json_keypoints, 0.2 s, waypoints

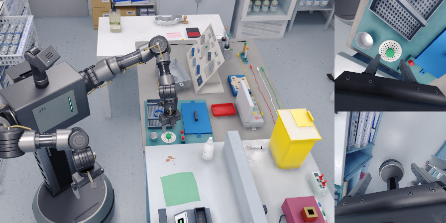R 555 -100 253, 0 0 -100, 0 -100 0, 110. L 431 479 85, 0 0 -100, 28 96 0, 53. Base. Camera 1319 -423 1532, -49 49 -72, 68 74 4
{"right": {"points": [555.3, -99.9, 372.8, 555.3, -34.9, 252.8, 555.2, -164.9, 252.9]}, "left": {"points": [430.8, 479.0, 204.7, 441.3, 514.2, 84.8, 421.1, 444.4, 84.5]}, "base": [0.0, 0.0, 0.000]}

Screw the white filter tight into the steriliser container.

{"right": {"points": [555.7, -99.5, 372.6, 555.7, -34.6, 252.6, 555.6, -164.6, 252.7]}, "left": {"points": [430.8, 479.0, 194.7, 441.2, 514.2, 74.8, 421.1, 444.4, 74.5]}}
